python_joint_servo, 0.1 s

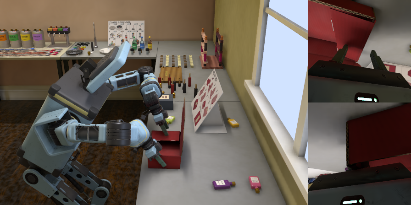R joints 141 27 -123 122 53 -65 105, 523 -106 31, 56 3 -83, -5 100 0, 9. L joints 130 37 -97 119 -110 83 -92, 514 134 86, 39 2 -92, -6 100 0, 68. Torso joints 318. Base. Camera 674 -1495 1010, -12 90 -42, 99 13 -2
right.servo_j([2.462, 0.474, -2.147, 2.133, 0.927, -1.128, 1.833])
right.gripper.move(0.009)
left.servo_j([2.268, 0.647, -1.691, 2.085, -1.912, 1.457, -1.608])
left.gripper.move(0.068)
torso.move(0.318)
base.move(0.000, 0.000, 0.000)

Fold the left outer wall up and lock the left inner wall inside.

right.servo_j([2.458, 0.471, -2.148, 2.133, 0.915, -1.131, 1.842])
right.gripper.move(0.000)
left.servo_j([2.212, 0.651, -1.764, 2.177, -2.166, 1.439, -1.478])
left.gripper.move(0.066)
